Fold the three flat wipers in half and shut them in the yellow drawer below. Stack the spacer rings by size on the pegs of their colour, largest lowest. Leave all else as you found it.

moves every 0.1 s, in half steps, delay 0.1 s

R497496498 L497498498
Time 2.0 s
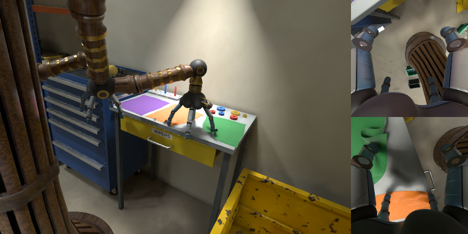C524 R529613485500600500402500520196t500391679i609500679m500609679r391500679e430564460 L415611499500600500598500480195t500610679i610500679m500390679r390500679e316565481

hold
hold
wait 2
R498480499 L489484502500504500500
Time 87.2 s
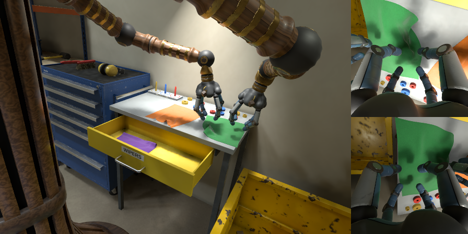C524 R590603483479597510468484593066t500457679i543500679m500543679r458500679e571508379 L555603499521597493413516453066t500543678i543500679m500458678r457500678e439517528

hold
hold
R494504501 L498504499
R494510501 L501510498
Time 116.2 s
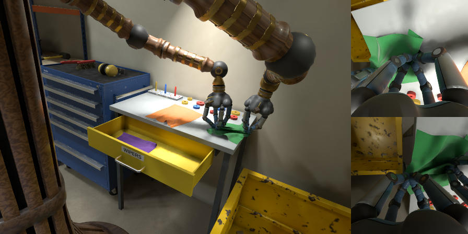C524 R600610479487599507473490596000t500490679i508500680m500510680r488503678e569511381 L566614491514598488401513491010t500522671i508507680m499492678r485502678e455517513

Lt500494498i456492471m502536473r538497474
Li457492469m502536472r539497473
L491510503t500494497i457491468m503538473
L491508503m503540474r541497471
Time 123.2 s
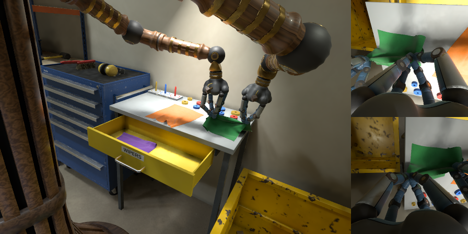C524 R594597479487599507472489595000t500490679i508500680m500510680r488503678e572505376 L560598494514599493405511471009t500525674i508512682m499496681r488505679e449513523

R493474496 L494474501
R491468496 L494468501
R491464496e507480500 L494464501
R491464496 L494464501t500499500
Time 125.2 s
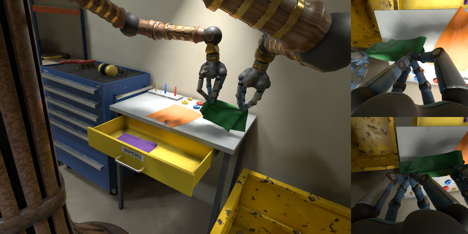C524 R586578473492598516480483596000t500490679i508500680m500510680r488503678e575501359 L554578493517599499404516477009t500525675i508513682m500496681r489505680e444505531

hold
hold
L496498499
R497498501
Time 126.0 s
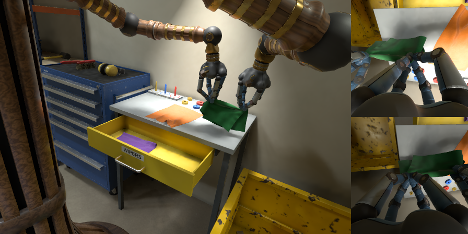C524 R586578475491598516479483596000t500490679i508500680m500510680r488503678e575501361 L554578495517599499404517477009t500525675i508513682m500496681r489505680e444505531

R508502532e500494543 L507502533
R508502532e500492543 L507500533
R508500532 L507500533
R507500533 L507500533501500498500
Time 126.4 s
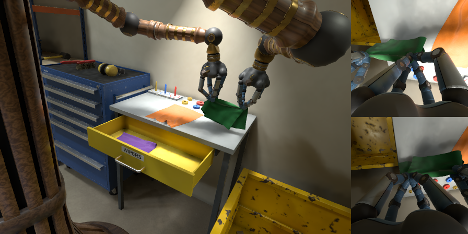C524 R589579482491598516480483596000t500490679i508500680m500510680r488503678e575500368 L557579502517599499404516477009t500525675i508513682m500496681r489505680e444504531

R508500532 L507502533e507492500
R507500533 L507502533
R508500532 L507502533
R507502533 L506502530
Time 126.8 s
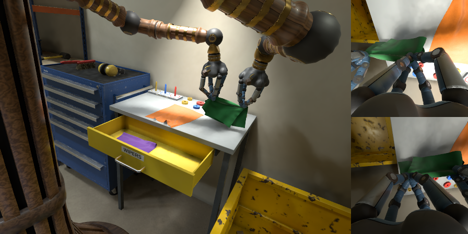C524 R591580489491598516480483596000t500490679i508500680m500510680r488503678e574500376 L559580510518598499404517477009t500525675i508513682m500496681r489505680e444503532

R507502533 L506502530
R506502530 L505502532
R504502527 L504502527501500498500
R501506520 L501506520
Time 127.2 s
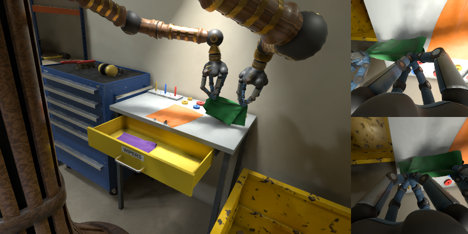C524 R593581496491598516479483596000t500490679i508500680m500510680r488503678e573499384 L561581517517598499404517477009t500525675i508513682m500496681r489505680e445503531

R497512505498500499500e493500522 L494512506
R489516491e496504509 L488518492500502500500
R484520485499500502500e496510499 L485520483499502502500
R483522479499500502500 L482522481497500501500
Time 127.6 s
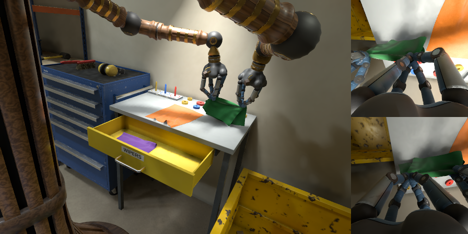C524 R593584498491598515479484596000t500490679i508500680m500510680r488503678e572500387 L561584518518598499404517478009t500525675i508513682m500496681r489505680e444504531

R484522477 L480522480
R483522479497500501500 L481522478499500502500e499510494
R483520479 L484522477
R484520477 L484520480497500501500
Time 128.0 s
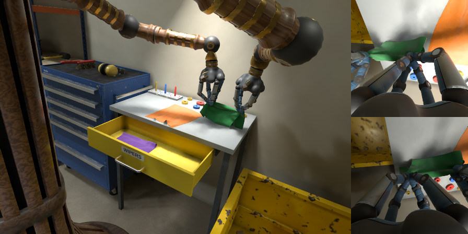C524 R590589494490599514480484597000t500490679i508500680m500510680r488503678e572503383 L558589514517599498404516477009t500525675i508513682m500496681r489505680e442507531

R484522477499500502500 L483522479
R481522478 L484520477
R482520476497498501500 L482522476499502502500
R484520477 L481520478
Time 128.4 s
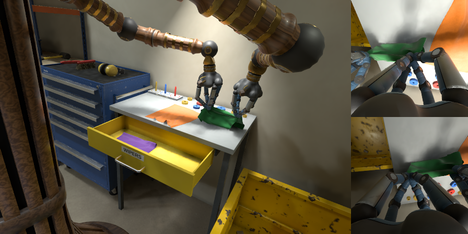C524 R587595489489599513480485597000t500490679i508500680m500510680r488503678e571506379 L555594509517599496404515477009t500525675i508513682m500496681r489505680e441511530

R483520479497500501500 L483520479497500501500
R484522477 L484522477
R484522477497500501500e497508493 L484522477497500501500e502510494
R484520477 L483520479499500502500
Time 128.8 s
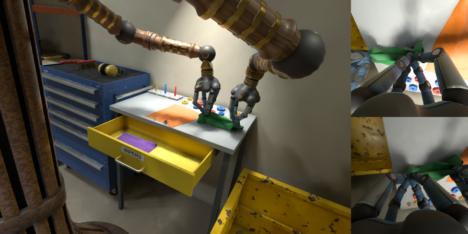C524 R584600484489599511479487597000t500490679i508500680m500510680r488503678e570510375 L552600504516599495404514477009t500525675i508513682m500496681r489505680e439515529

R484518477499500502500 L483520479499500502500t500498499i471487484m500523486r521495487
R484520477498500503500 L483522479t500499500i473487486m500521488r519495489
R484522477 L483522479497500501500
R483522479497498501500 L482522476r520495488
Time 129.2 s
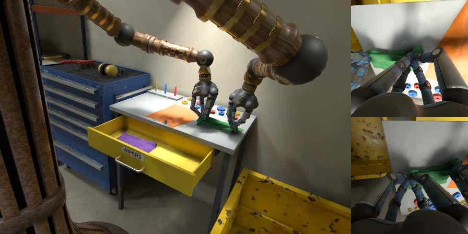C524 R581605479487599510479487597000t500490679i508500680m500510680r488503678e570512371 L549605499515599494403513477009t500524674i508512682m499496681r489505680e438517528

R484520477 L484520477499502502500t500499499
R484520477497500501500 L484520477499502502500
R483518475 L482518476m501522487
R480514475 L480514475
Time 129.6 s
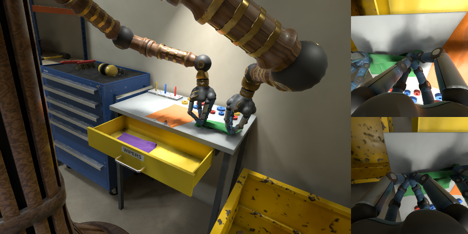C524 R577610474486599508479489597000t500490679i508500680m500510680r488503678e568515368 L545610494514599493403512478009t500525675i508512682m499496681r488505680e436521526

R484508480e498504489 L483510479e498506496
R488506485e501500496 L487508484e501502498
L492504490t500497499i472488485m501525486r523496486
R497500498 L494504494497500501500t500495498i468488482m501529483r526496484
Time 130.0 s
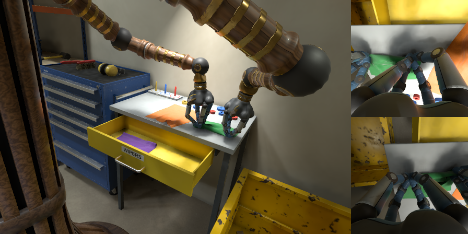C524 R574612470486599508479489597000t500490679i508500680m500510680r488503678e568516364 L543612490514599493403512478010t500525674i507512682m499495682r488504680e435522526

Lt500493496i465488478m501533479r530496480
Lt500491496i461488475m501536476r533496477
Lt500490494i458488471m502539472r536496473
Lt500487493i455488468m502542469r539496471
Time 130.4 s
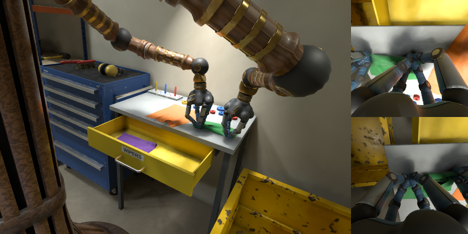C524 R574613469486599508479489597000t500490679i508500680m500510680r488503678e568516363 L543612490514599492403512478008t500523674i506512681m498496681r488504680e435523526

R498498499
R499498497 Lt500488493
Lm502542469
hold
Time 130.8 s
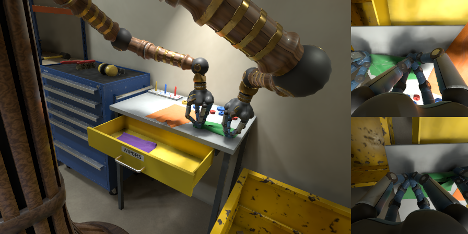C524 R575613469486599508479489597000t500490679i508500680m500510680r488503678e568516363 L543612490514599492403512478007t500522674i506512681m498496681r488504680e435523526

L495504497
hold
L497498501500500500500
hold
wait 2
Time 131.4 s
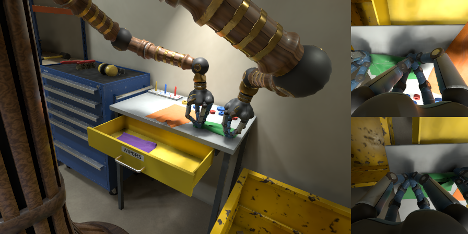C524 R575613469486599508479489597000t500490679i508500680m500510680r488503678e568516363 L543612490514599493403512478007t500522673i506512681m498496681r488505680e435523526

hold
L497498501
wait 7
Li456493468
Rt500520486i471500478m500471478r526497481 L497500498t500491496i464493476m502533478r531496477
Rt500501495i494500490m500496494r506497493 L493504496t500499500i489493490m502508491r509496490
Rt500484499i519500500m500516498r486497500 L493504496t500507504i519491500m502478500r486496498
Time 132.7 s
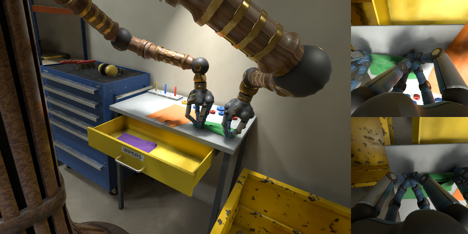C524 R575613469486599508479489597000t500490679i508500680m500510680r488503678e568516363 L543612490514599492403512478007t500523674i506512681m498496681r488505680e435523526

Rt500479501i523500500m500523502r480497502 Lt500509505i526494497m502478497r481496499
R497496501t500479502i523500502m500523501r479497504 Lt500510505i528492499m502469500r478498502
Rt500491501i512500501m500512501r489499502 Lt500504502i518494499m501482499r488499502
Rt500498500i504500500m500503499r497500500 Li506496500m500492500r496500501
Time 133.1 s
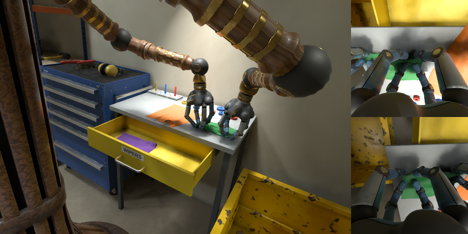C524 R575613469486599508479489597034t500473679i525500679m500526679r474501678e568516363 L542612490514599492403512478031t500530678i522505679m500480679r475500677e434523526

Rt500501500 Lt500499500i500498500m500501500
Rt500501500r501500500 Lr501500500
Li499500500
L497496501
R496496499
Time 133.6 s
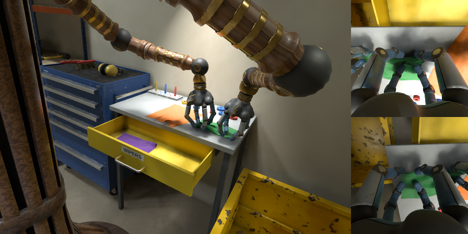C524 R575612469486599508479489597045t500468679i532500679m500532679r468500679e568516363 L542612490514599492403512478044t500532679i532500679m500468679r468500679e434523526

hold
R498496499 L497496498
R498496499
L497498501
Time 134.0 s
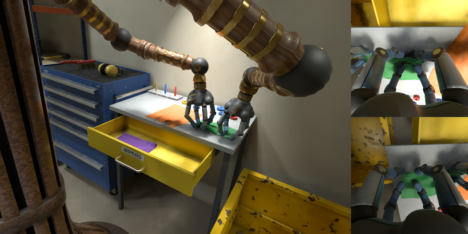C524 R575612469486599508479489597045t500468679i532500679m500532679r468500679e568516363 L542612489514599492403512478044t500532679i532500679m500468679r468500679e434523526

hold
hold
R497490501t500499500i501500500m500501500r499500500 L497490501t500501500m500499500r499500500
R498480499t500493500i507500500m500506500r493500500 L496480499t500507500i506500500m500493500r493500500
R498468499t500489500i511500500m500510500r489500500 L496470499t500511500i510500500m500489500r489500500
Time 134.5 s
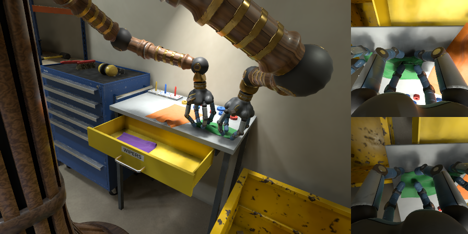C524 R575611469486599508479489597046t500467679i533500679m500533679r468500679e568516363 L542611490514599492403512478045t500532679i532500679m500468679r468500679e434523527

R499462502i509500500 L496464502
R506464506 L501464510499500502500
R508470513t500499500 L503470517
R513476520 L506476523i501500500e510482507
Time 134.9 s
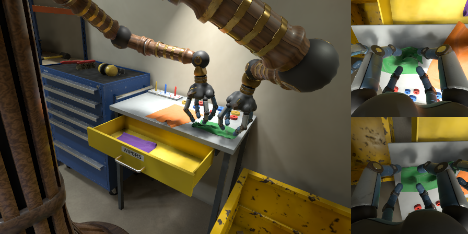C524 R576603470486599508479489597065t500457679i542500679m500542679r458500679e570513362 L543603491513599492403511478065t500543679i542500679m500458679r458500679e434520528

R518480524 L509480530e510480507
R520482528501500498500 L511482534e512484503
R518484526 L512484532e512486500
R515486522 L508488524
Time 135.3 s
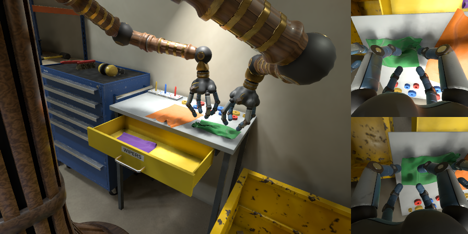C524 R580600475486599508479489597066t500457679i543500679m500542679r457500679e571510367 L545600498513599492403511478066t500543679i542500679m500457679r457500679e435517530

R511488517 L505490518500498500500
L501494510
L499496504500500500500
hold
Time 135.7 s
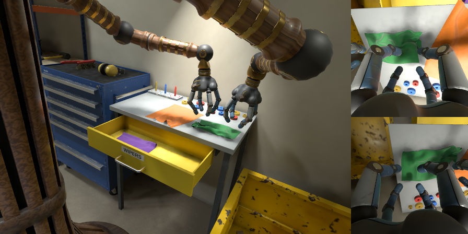C524 R583598478487599508479489597066t500457679i543500679m500542679r457500679e571509371 L547598501513599492403511477066t500543679i542500679m500457679r457500679e436515530

hold
R500498500 L499500497500506500500
L502504497498512499500
R500498500 L507506497498520499500
